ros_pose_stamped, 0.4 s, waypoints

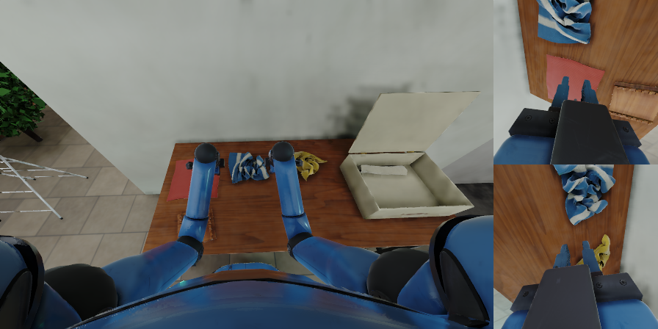R 555 -141 221, 38 -1 -93, 93 0 38, 27. L 558 120 220, 38 -1 -93, -93 1 -38, 27. Base. Camera 105 0 858, 60 -3 -80, -4 -100 0
right_pose: {position: {x: 0.5555, y: -0.1408, z: 0.2209}, orientation: {x: 0.695, y: 0.693, z: 0.134, w: 0.138}}
right_gripper: {position: 0.0268}
left_pose: {position: {x: 0.5584, y: 0.1201, z: 0.2201}, orientation: {x: -0.691, y: 0.697, z: -0.137, w: 0.133}}
left_gripper: {position: 0.0273}
base: {forward: 0.0000, left: 0.0000, turn_left: 0.000}

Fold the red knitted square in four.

right_pose: {position: {x: 0.5552, y: -0.1427, z: 0.2208}, orientation: {x: 0.695, y: 0.693, z: 0.135, w: 0.137}}
left_pose: {position: {x: 0.5581, y: 0.1182, z: 0.2206}, orientation: {x: -0.691, y: 0.698, z: -0.137, w: 0.134}}
base: {forward: 0.0005, left: 0.0271, turn_left: -0.001}
